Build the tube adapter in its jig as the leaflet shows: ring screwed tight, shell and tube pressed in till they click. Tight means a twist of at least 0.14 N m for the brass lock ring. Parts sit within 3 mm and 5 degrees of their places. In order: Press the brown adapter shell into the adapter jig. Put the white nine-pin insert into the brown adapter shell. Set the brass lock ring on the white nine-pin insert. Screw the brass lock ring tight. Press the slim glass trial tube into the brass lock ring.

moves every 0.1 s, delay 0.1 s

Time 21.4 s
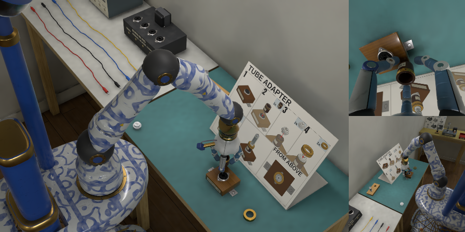C549 R545846503500600499525501597038t500473646i523513646m476513646e493722489

R500498498500502500500
R500494498500503500500t500489502i503502500m498502500
R501490498t500489502
R501489498501501500500
R500490499t500502499
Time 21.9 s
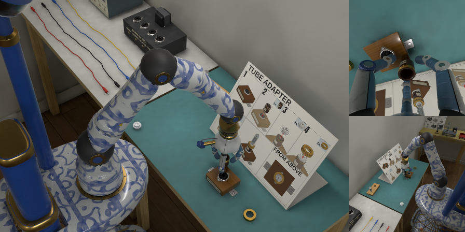C549 R546843503500600499528501596048t500463648i526515646m475515646e492721488

R500491500t500507498
hold
Rt500504499
Rt500502500
hold
Rt500503500i497498500m503498500
Rt500508500i492496500m508495500
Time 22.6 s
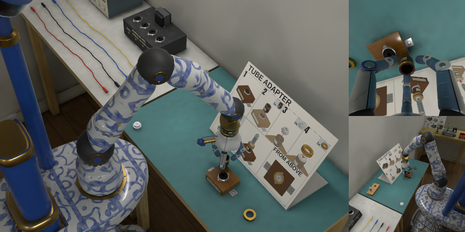C549 R546840503500600500528500596044t500470646i526515646m474515647e490719487

Rt500512500i490494500m510494500
Rt500511500i490494500m509495500
Rt500503499i496497498m505497498
Rt500509495i487492493m513492492
Rt500516491i479488487m521487486
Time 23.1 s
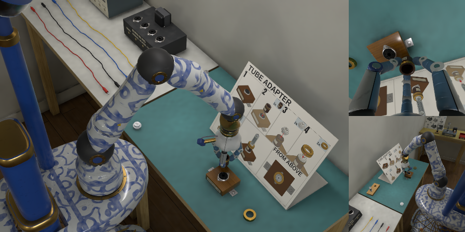C549 R546840503500600500528500596028t500478647i520511647m481511647e490719487

Rt500517491i478488487m521488487
hold
hold
R500496500
R500493500
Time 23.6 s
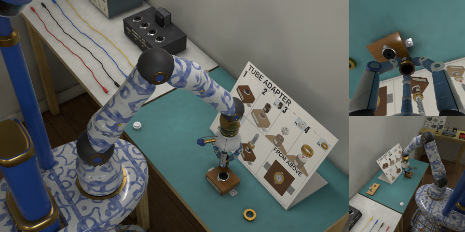C549 R546840503500600500528500596026t500479646i519511646m482510646e490719487

R500491497499503500500
R500491494499506500500
R499493488500510500500
R498495482500515500500
R497497479500518500500
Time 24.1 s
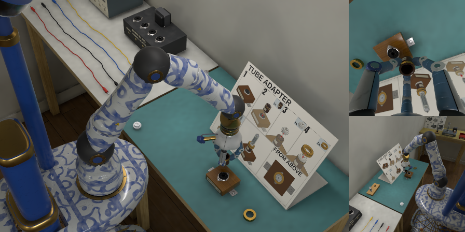C549 R545836500500600499537501593026t500479646i519511646m482510646e487718486

R498500480500517500500
R498503485500512500500
R499503491500507500500
R500502496500504500500
hold
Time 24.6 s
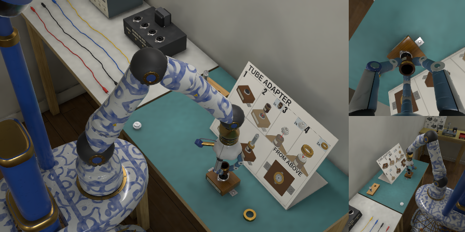C549 R544836491500600500559500581026t500479646i519511646m482510646e486717484

hold
hold
R500501500
R500503500
R500504500
R500504500
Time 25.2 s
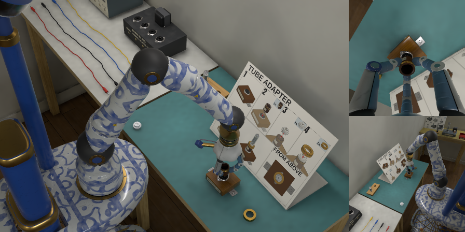C549 R545838491500600500560500580026t500479646i519511646m482510646e487717484

R500503500
R500502500
R500502500
R500502500i478489487m519487488
R500502500
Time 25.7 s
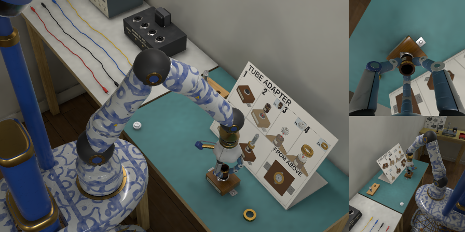C549 R545839491500600500560500580026t500479646i519511646m482510646e488718484

R500502500
R500502500
hold
R500501500
R500502500i480488488m521489488
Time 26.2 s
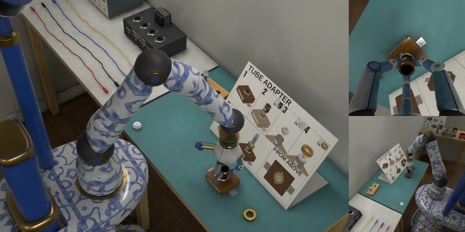C549 R545840491500600500560500580026t500479646i518511646m481509646e489718484

hold
hold
hold
R500502500500499500500
R500504500
R500504500500499500500
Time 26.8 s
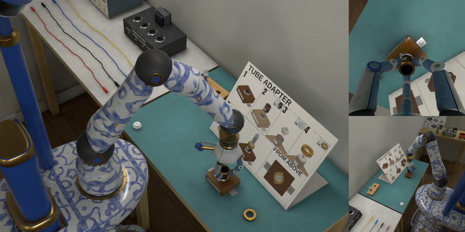C549 R545841491500600500560500580026t500479646i518511646m482510646e489718485

R500504500
R500504500
R500505500
R500506500
R500507500
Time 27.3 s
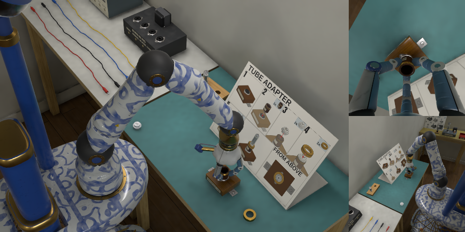C549 R545842491500600500559500581026t500479646i518511645m482510646e490719485

hold
hold
hold
R500503500
R500500500
R500498500
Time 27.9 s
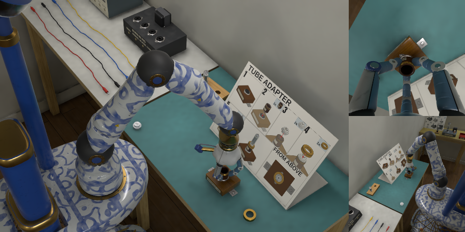C549 R544843491500600500559500581026t500479646i518511645m482510645e490719485

R500498500
R500498500
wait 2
R500499500t500508497i489494495m511494495
R500500500t500501500i499500500m501500500
Rt500499500i501500500m499500500
R500501500t500499500i501501500m499501500
Rt500498499i501501499m499501499
Rt500498500i502501500m498501500
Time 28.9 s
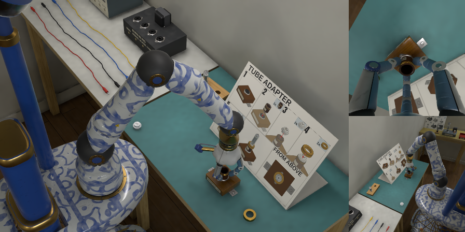C549 R545842491500600500559500581031t500477646i520512646m480511646e490719485

Rt500493500i505503500m494504500
Rt500495501i505503501
hold
R500498500
R500493500
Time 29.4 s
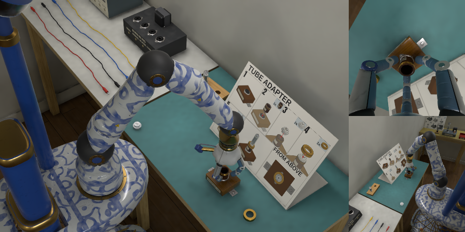C549 R544843491500600500559500581043t500471647i525515646m474515646e490719485

R500487500
R500483500
R499480501
R496477508500501500500
R490476518500502500500
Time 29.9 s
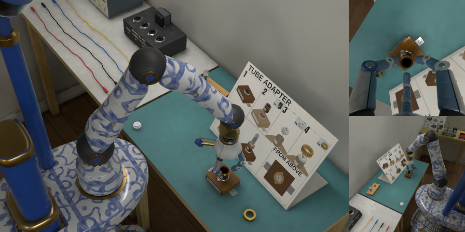C549 R544834491500600500559500581044t500471647i526515646m474515646e485716484

R480481532500503500500
R471489543499505501500
R464496549499507501500
R459502549500508500500
R456505547501509500500
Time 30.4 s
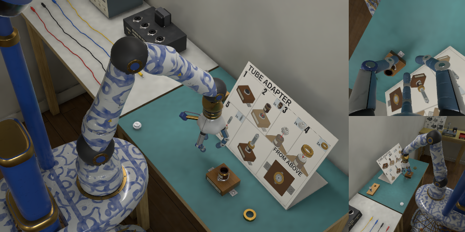C549 R530827512500600499566501575044t500471647i526515646m474515646e474711488

R453508545501510501500
R451510543500510501500
R449511541500511501500
R447512538500511500500
R446514536501510500500
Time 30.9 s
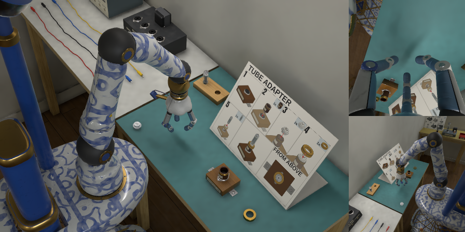C549 R503832536501600499580500561044t500471647i526515646m474515646e465710495

R445515531501509501500
R446516527501508501500
R452515522501506500500
R460515516500505501500e488505519
R473514510500503501500e492505517
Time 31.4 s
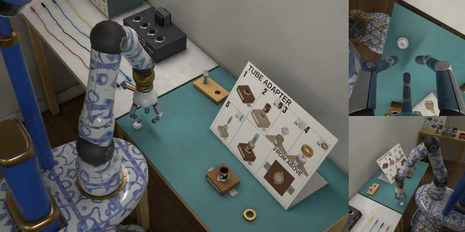C549 R475840551501600499588500548044t500471647i526515646m474515646e459711505

R484512505501502501500
R493507502
hold
R500500500500500500500
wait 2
R499504499
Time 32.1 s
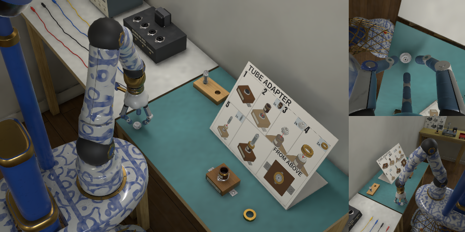C549 R469845553500600500589500546044t500471647i526515646m474515646e457713511

R497509498t500503500i498499500m501499500
R497512499i497498500m503498500
R499512499t500503500
R500509499t500503499i497498499
R500506500t500507498i492495497m507496498
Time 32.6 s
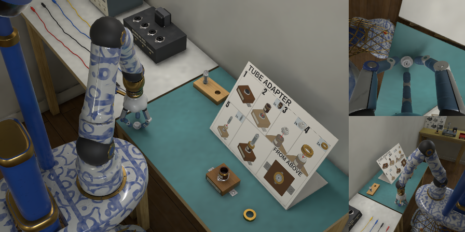C549 R468850553500600500589500546038t500474647i523513646m476513646e458716515

R500503500t500501500i499499500m501500500
R500501500t500498501i502501501
Rt500496501
Rt500505500i497498501m503498501
Rt500512500i491495501m509495501
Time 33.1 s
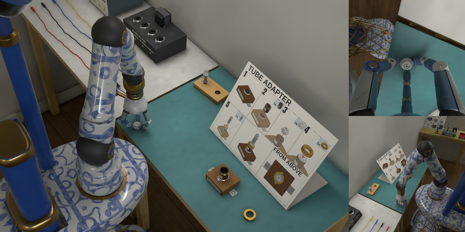C549 R468851553500600500589500546034t500475646i522512646m478513646e458716516

Rt500512500i490494500m510494500
Rt500501500i497499499m502499499
Rt500503497i493496496m506496496
Rt500505496i493496495
Rt500509496i491494496m509494496
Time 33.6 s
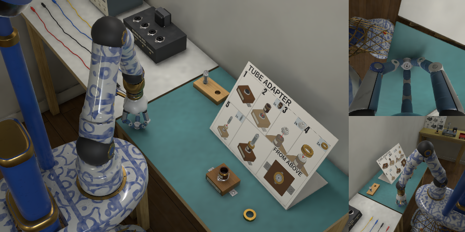C549 R468851553500600500589500546021t500482647i515509647m484510646e458716516

Rt500509497m509494496
R500499500t500510496i490493495m510493495
Rt500510496m511493495
Rt500511495i488492493m512492494
Rt500512495i487491493m513491493
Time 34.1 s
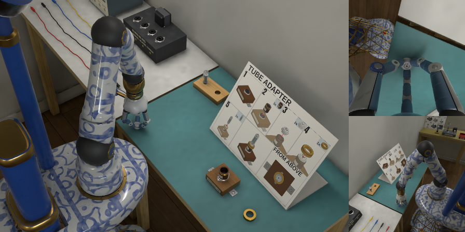C549 R468851553500600500589500546018t500484646i515509646m485509646e458716516

Rt500512494i486490492m514491492
R500497500
R500492500
R505488498500501500500
R513485496500502500500
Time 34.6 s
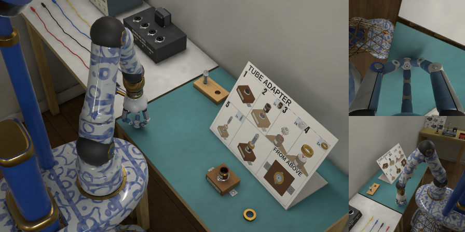C549 R468849553500600500589500546018t500484646i515509646m485509646e457715514

R524483492500505500500
R535483487500509500500
R545484481500512500500
R552483475500515500500
R556483470500519500500m514490492
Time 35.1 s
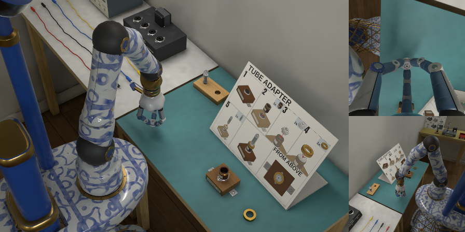C549 R486840546500600500595500531018t500484646i515509646m485509646e460712505

R556484466500522500500
R555485463499524499500
R554486460499526499500
R551487458499525500500
R549488455499525500500
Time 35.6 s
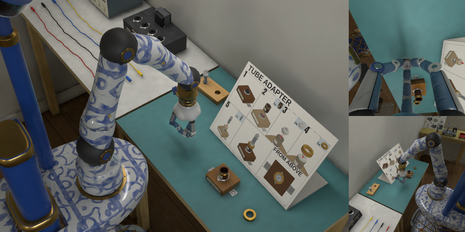C549 R516831526499600501599501488018t500484646i514509646m485509646e466710496

R547489452500523499500
R544491450499520499500i487489492m513489492
R539493452499517499500
R531497458499513499500
R522501466500509500500
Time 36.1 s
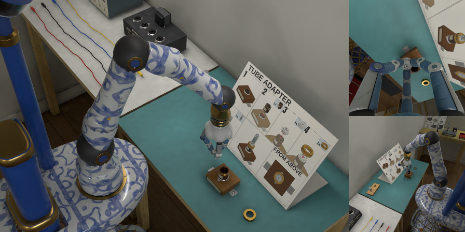C549 R539826500500600501588501452018t500484646i514508646m484509646e475712492

R514504476500506500500
R507505487499503499500
hold
R500500499
hold
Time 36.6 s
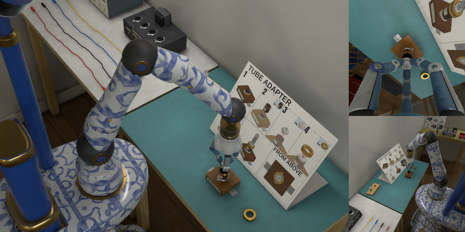C549 R544828491500600500584500446018t500484646i514508646m484509646e480714490

hold
R501505500
R502509500500499500500i488489492
R502511500
R500510500
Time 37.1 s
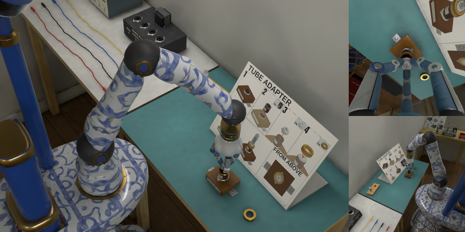C549 R545831490500600500584500447018t500484646i514508646m484509646e482715490

R500508500
R500506500
R500505500
R500505500
R500505500
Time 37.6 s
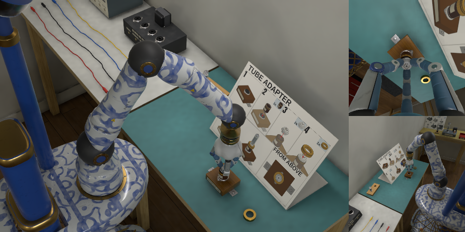C549 R545835490500600500585500447018t500484646i514508646m485509646e484717491

R500505500i489489493
hold
Ri485492492m515492492
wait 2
R500502500
R500499500
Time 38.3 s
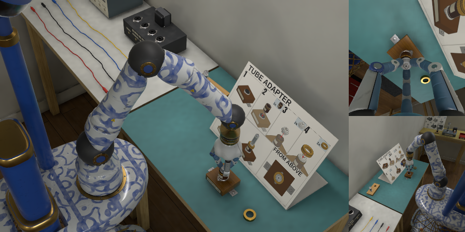C549 R545835490501600500585499447018t500483646i514508646m484508646e485717491

R499499500500499500500
hold
R499500500
R500501501
R500503500
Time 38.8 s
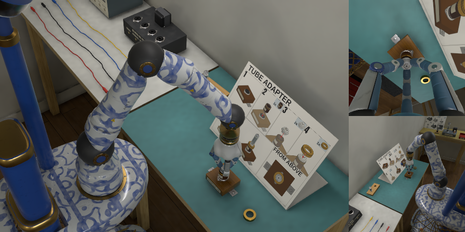C549 R545835490501600500585499447018t500484646i514508646m485509646e484717491

R500504500
hold
hold
Rt500509496i489493494m511493494
Rt500503499i496498498m504498498
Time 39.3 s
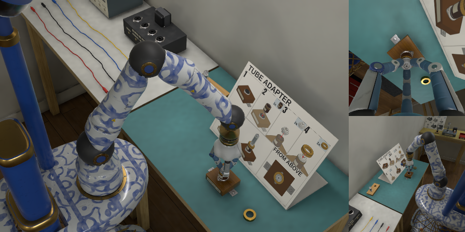C549 R545836491501600500585499447018t500484646i514508646m484509646e485717491

Rt500499500i501500500m499500500
Rt500499500i501501500m499501500
Rt500498500i502501500m498501500
Rt500498500i502501500m498501500
Rt500495500i506503500m495503500
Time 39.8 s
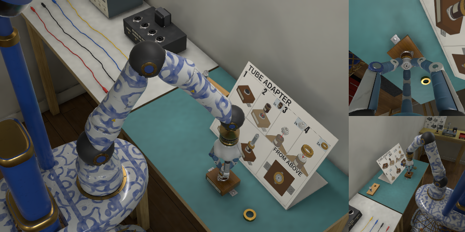C549 R545836491501600500585500447023t500480647i516510646m482510646e485717491

Rt500494500i506503500
hold
Rm498501500
Rt500499500
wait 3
R500493500t500494500i505503500m495503500
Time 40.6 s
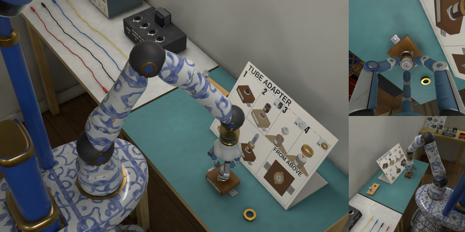C549 R545836491501600500585500447036t500474647i522513647m478513646e485717491

R500486499500499501500t500489500i510506500m490506500
R502483496500495501500t500489500i510506500
R506485491500490500500m494504500
R511490483500482500500
R516495475500474500500
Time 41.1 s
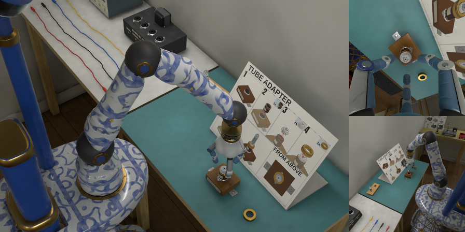C549 R546830489500600500589500454058t500463647i532519647m468518646e482715489

R519501468500464500500
R522505464501456499500
R524510462501451499500
R524514462500448499500
R520519466500449499500
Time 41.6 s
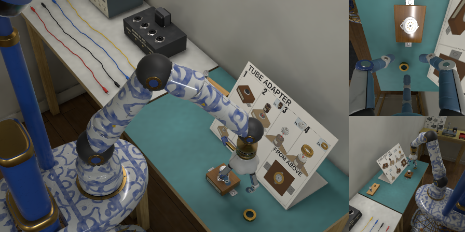C549 R557831471500600501597500523060t500462647i533519647m467519646e491720480

R516522472500452499500
R511524481500460499500
R507522490500470499500
R504517495500479499500
R501512498500487499500
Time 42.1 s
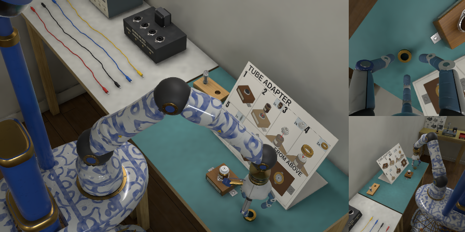C549 R565842458499600500551500586060t500462647i533519647m467519647e502728468

R500507500
R499502500500499500500
hold
hold
R499505499
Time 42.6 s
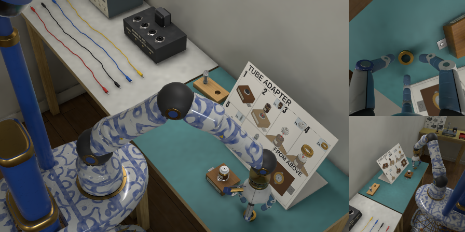C549 R565846458500600500540500592060t500462647i533519647m467519646e503730466

R498511498
R498513498
R498512499t500503500i498498500m502498500
R499510500i497498499m503498499
R500507500t500507498i491495498m508495498
